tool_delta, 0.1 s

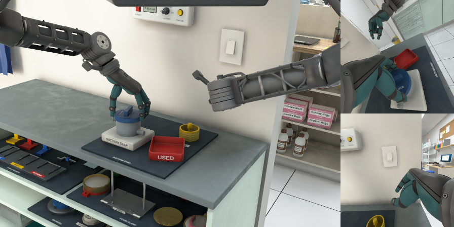R 153 388 1087, -26 67 70, 69 -37 62, 10, tips 15 29 125, 15 65 126, 6 43 74, -10 40 66. L -112 462 1111, -2 100 -1, -99 -2 15, 77, tips 15 -3 125, 22 -94 126, 4 -95 125, -13 -91 122. Base. Camera 1422, 2 38 93, 100 -4 0

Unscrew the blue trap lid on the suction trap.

R500500500500500500501t500500500i500500500m500500500r500500500 L502495501501500447485t503453492i499524500m501516499r500502500 B500500500
